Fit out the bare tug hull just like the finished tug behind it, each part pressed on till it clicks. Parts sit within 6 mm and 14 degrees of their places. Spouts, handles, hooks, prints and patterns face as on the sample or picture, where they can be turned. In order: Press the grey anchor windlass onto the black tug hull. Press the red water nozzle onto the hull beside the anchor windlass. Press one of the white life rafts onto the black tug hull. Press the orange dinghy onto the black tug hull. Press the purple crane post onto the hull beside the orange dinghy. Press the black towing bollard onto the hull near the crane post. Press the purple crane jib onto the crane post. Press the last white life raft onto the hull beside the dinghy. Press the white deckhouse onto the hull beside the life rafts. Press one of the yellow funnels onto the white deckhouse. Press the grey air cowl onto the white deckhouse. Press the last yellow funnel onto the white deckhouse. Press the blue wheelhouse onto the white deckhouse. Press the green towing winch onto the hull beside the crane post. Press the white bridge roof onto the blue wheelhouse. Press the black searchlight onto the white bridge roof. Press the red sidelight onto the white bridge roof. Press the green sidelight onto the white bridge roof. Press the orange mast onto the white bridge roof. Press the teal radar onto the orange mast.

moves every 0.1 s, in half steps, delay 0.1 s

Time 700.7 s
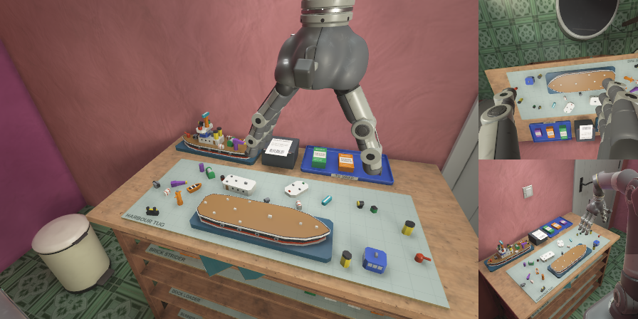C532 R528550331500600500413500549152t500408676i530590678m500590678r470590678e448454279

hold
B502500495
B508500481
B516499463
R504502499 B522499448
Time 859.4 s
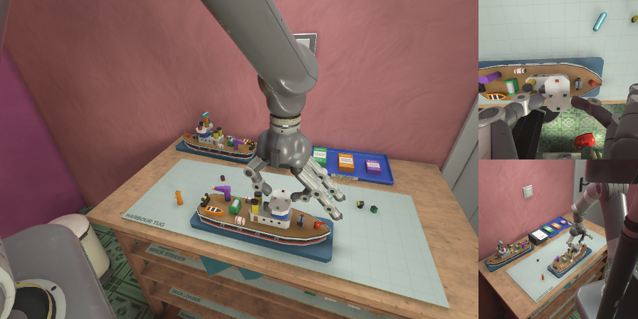C532 R522595356500600500588500452036t500469659i530625657m500528660r470624657e465460309

R500500500500536500500t500504499m500495500
R500502498500538500500t500504501m500495500
R500502500500538500500t500504500i500499501m500497499r500500501
R500502500500536500500t500510497i500496504m500489494r500496503
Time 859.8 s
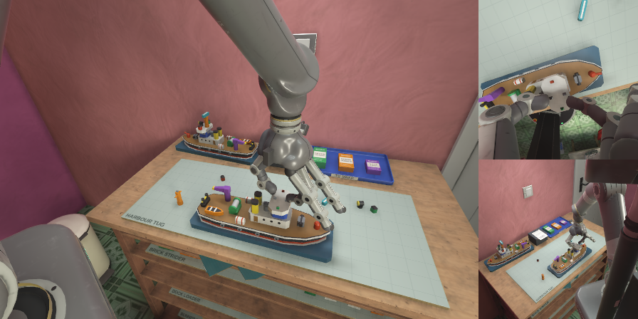C532 R522595356500600500570500429025t500474658i530625657m500523660r470625657e463461310

R500502500500536500500t500500499i500499500m500498499r500500501
R500502498500536500500t500505497i500498501m500489496r500496503
R500504498500534500500t500498501i500504496m500504503r500503498
R500504500500530500500t500499502i500505496
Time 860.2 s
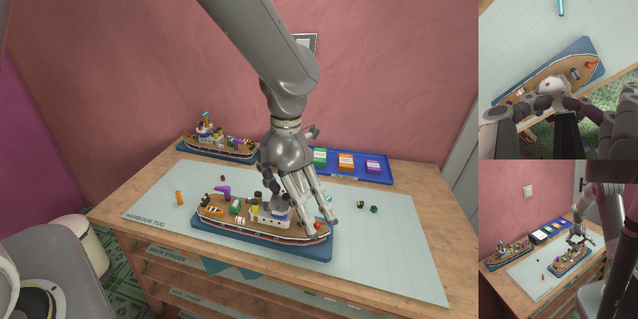C532 R522596355500600500548500412013t500478656i530619662m500515657r470623659e462461312

R500506500500518500500i500508493r500502498
R500508500500506500500i500504496
R500510500
R500510500
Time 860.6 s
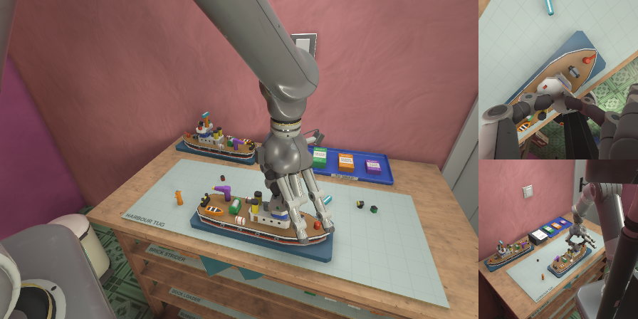C532 R522598355500600500540500408021t500477658i530624657m500521660r470624657e462462313

R500512500
R500520500
R500526500
R500530498m500500502
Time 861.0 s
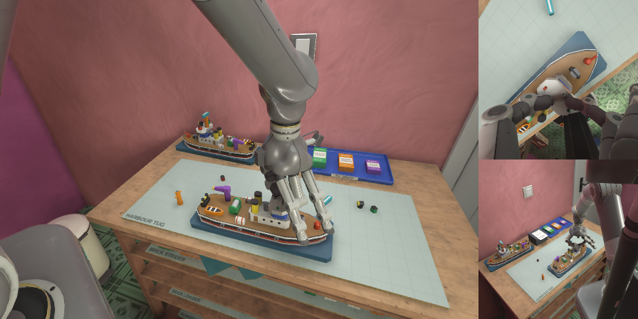C532 R522599355500600501540501409022t500477656i530625657m500522658r470624657e463462314

R500528498t500501501i500499501m500499501r500499501
R500528498t500504500i500495505m500493499r500496504
Rt500508498i500493506m500487496r500493506
Rt500513496i500493506m500481492r500492506
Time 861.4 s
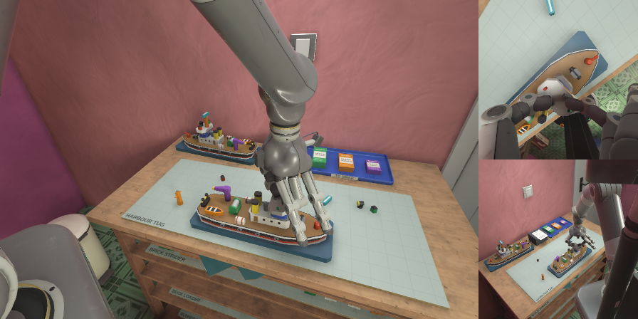C532 R521599356500600501541501409016t500479654i530621660m500518655r470621660e463462314

R501520496i500494505m500483493r500494505
R500496498t500506500i500499501m500489497r500499501
R500476498t500498503i500504496m500500502r500505496
R500474498t500492503i500507494m500508503r500508493
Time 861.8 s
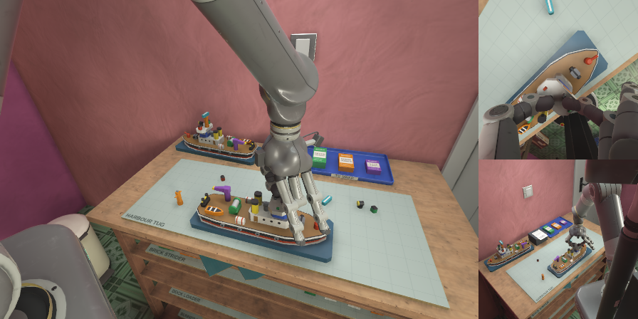C532 R522598355499600500540500408012t500480656i530617663m500516657r470617663e462462313

Rt500491503i500507494m500510503r500507494
Rt500493502
Ri500502498
Rt500499500
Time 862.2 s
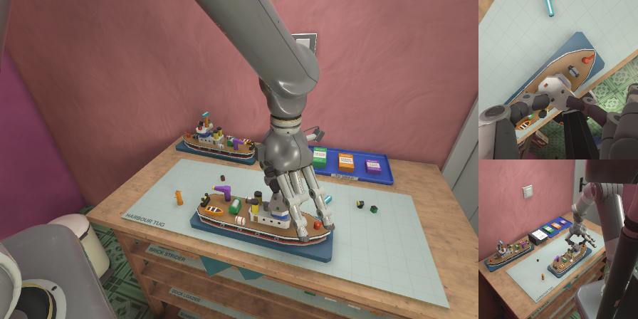C532 R522596355500600500541500409029t500472658i530624658m500525660r470624657e461461312

R502496500
R507486503500504500500
R520480506500508500500
R550482515500510500500
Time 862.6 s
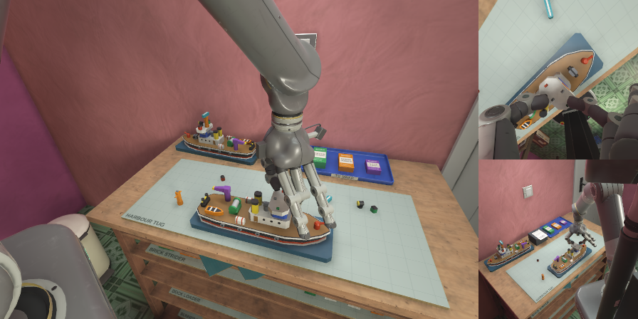C532 R523593356500600500538500407030t500472658i530625657m500525660r470624657e461461312

R576488524500514500500
R592498531500516500500
R594508531500518500500
R594516531500520500500
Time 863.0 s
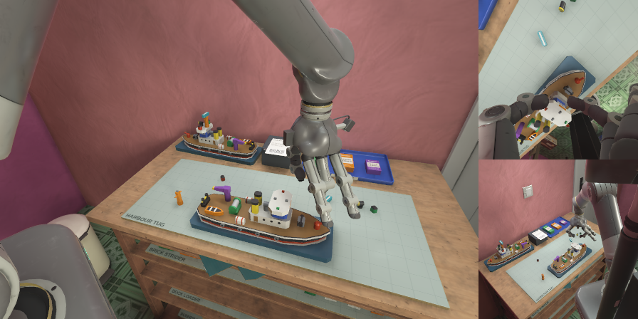C532 R542592362499600500527500404030t500472658i530625657m500525660r470624657e471469320

R596520530502520498500
R593524529502520498500
R591528529502520498500
R589536529502520498500
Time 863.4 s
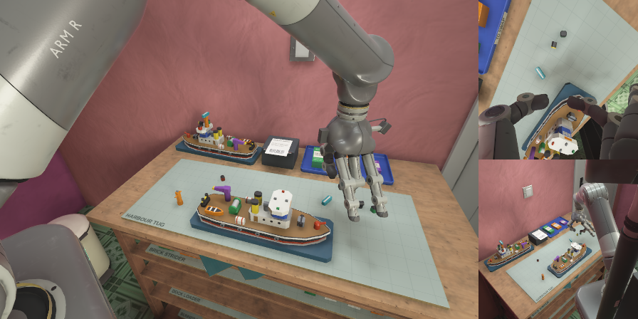C532 R563597368499600499511500401030t500472658i530625657m500525660r470624657e485484328

R585544526502518498500
R576556524502516498500
R563564520502512500500
R537566511502508500500
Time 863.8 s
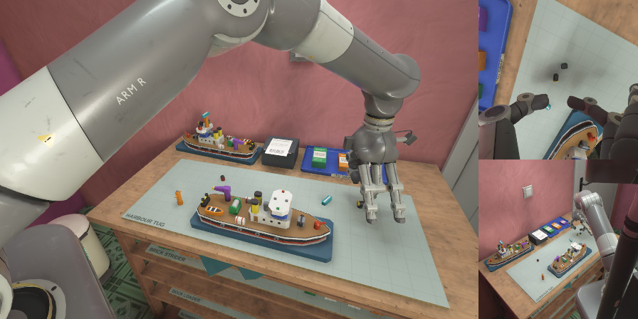C532 R580609373499600499499499400030t500472658i530625657m500525660r470624657e498505333

R513556506502504498500
R502532502
R500514500
R500506500
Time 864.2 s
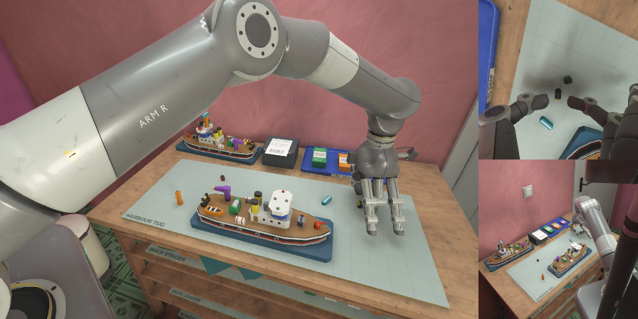C532 R582617374500600500497500400030t500472658i530625657m500525660r470624657e500510334

R500504500
hold
hold
hold
R498510498t500506500m500495500
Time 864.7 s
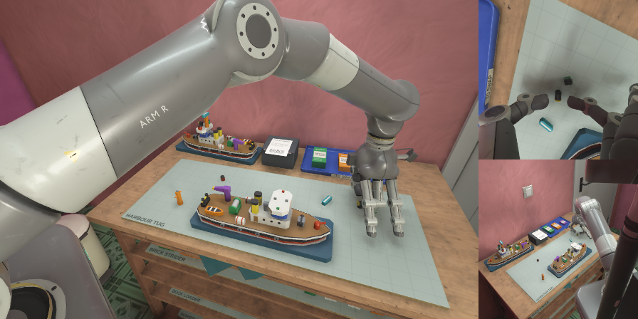C532 R582618374500600500497500400030t500472658i530625657m500525660r470624657e500510334

R498520498
R500522500m500495500
R500516500t500503500m500495500
R500510500t500503500m500495500
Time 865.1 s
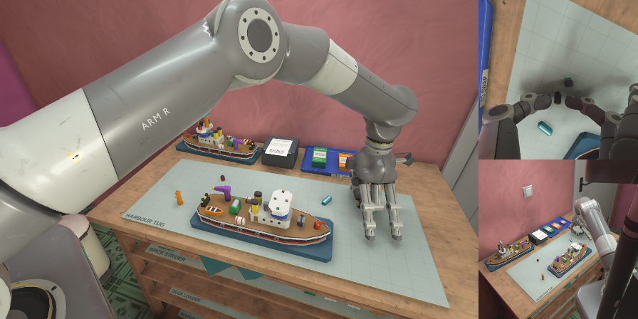C532 R582622374500600500497500400020t500477658i530625657m500520660r470624657e501512334

R500504500t500503500m500495500
Rt500504499m500495500
Rt500504499m500495500
R500500500t500504500m500495500
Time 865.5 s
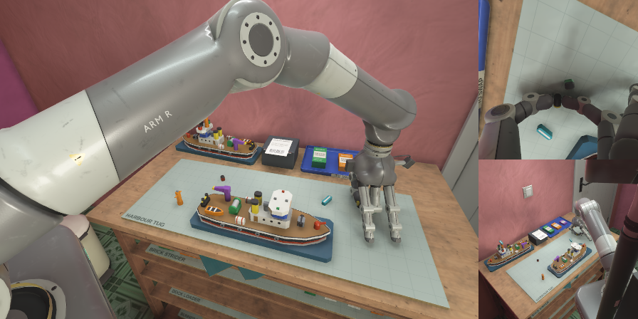C532 R582623374500600500497500400011t500480658i530625657m500515660r470624657e501513334

Rt500500499i500499501m500498498
R500498500t500502498i500495504m500496497r500495504
R500488500500492500500t500504497i500493506m500493495r500493506
R498472498500480500500i500492506r500492506e500478488
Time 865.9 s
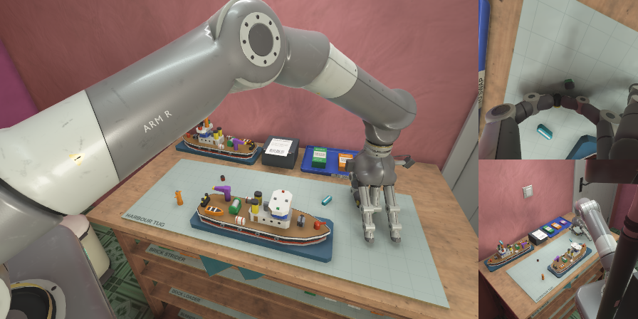C532 R582622374500600500498500400009t500481658i530622659m500513660r470622659e501512334

R491458496500466500500t500505498i500492506m500493497r500492506e497464482
R483452495500456500500i500492506r500492506
R476452492498446500500i500492505r500492505
R471454489498438500500t500504498i500492505r500492505
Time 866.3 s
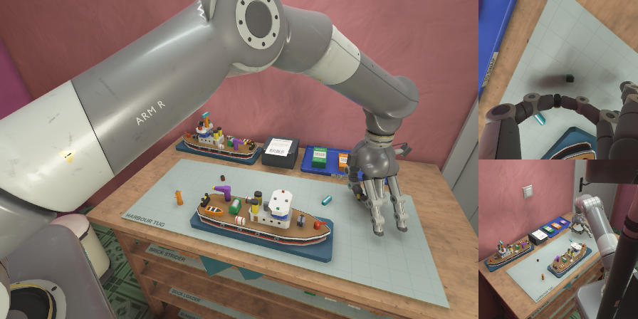C532 R579613373501600500526500404008t500482658i530612667m500513660r470612667e498502330

R467458488500436500500i500492505r500492505
R465462486500438500500i500492505r500492505
R460464485498438500500i500492505r500492504
R458468486498436500500i500493504r500493504
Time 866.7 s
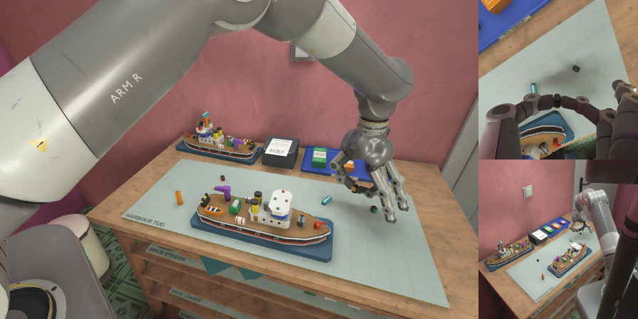C532 R571604370501600500569499427008t500482658i530602673m500513660r470602673e493490325

R457470486498436500500r500494503
R456472484498438502500
R456474482498438502500
R454476483500438500500
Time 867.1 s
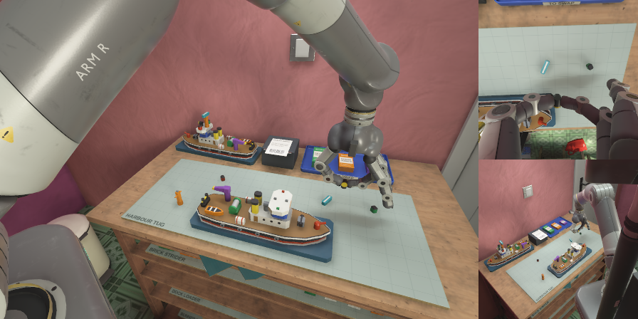C532 R562598367502600500595498469008t500482658i530597676m500513660r470595676e488479318

R452476483500436500500
R452478483498436500500
R454480483498436500500
R452482483500438500500
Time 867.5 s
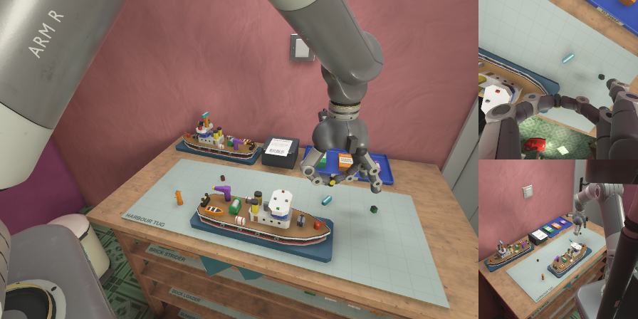C532 R551593363502600500598497518008t500482658i530597676m500513660r470595676e483471310

R449484481500438500500
R449486481498438502500
R450488483498436502500
R451490481500436500500
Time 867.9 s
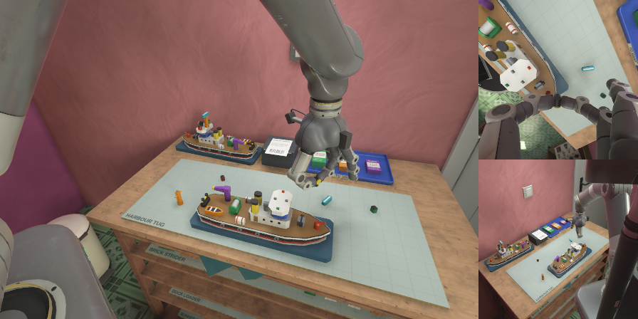C532 R540589360502600501578497562008t500482658i530597676m500513660r470595676e477464303

R451492481500440500500
R449496481500446502500
R454508484500458502500
R460520485500470500500
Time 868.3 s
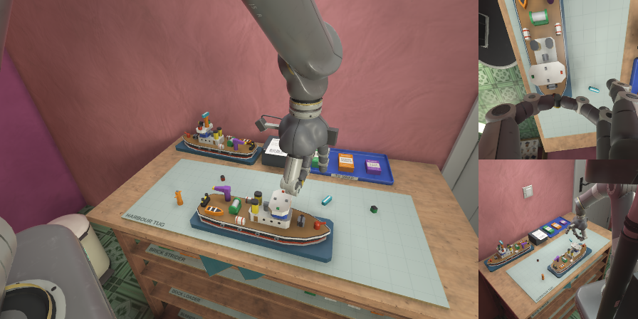C532 R529588356502600503544497590008t500482658i530597676m500513660r470595676e472460297

R476524492500484500500
R493524497
R500518500
R500510500
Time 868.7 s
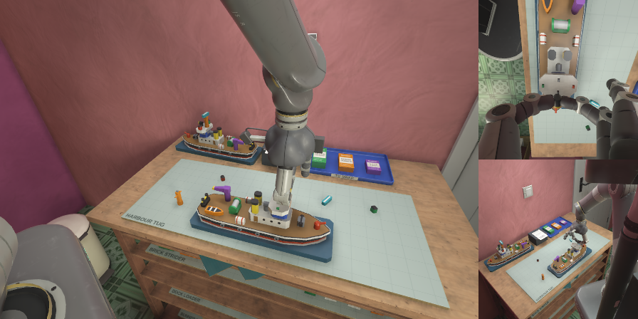C532 R525593354501600503534497594008t500482658i530597676m500513660r470595676e473460297

R500502500500500500500
R500502500
hold
hold
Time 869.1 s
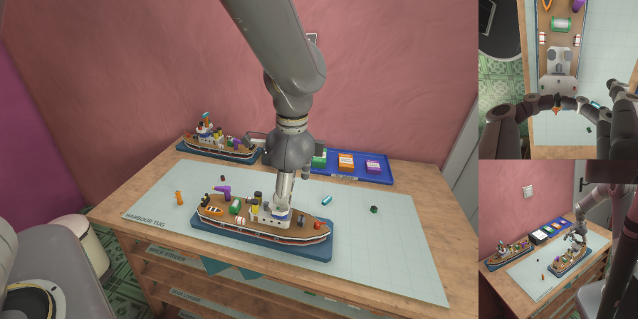C532 R525594354501600503534497594008t500482658i530597676m500513660r470595676e473460298

hold
R502502502
R503504504
R500506502
R500508500
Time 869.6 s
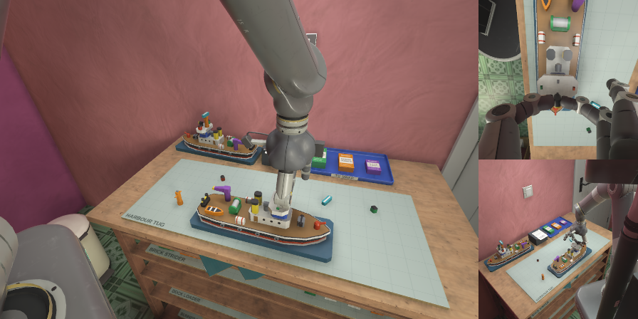C532 R525595355501600503534497594008t500482658i530597676m500513660r470595676e474461298

R500512500
R500514500e514506499
hold
R500504500500498500500
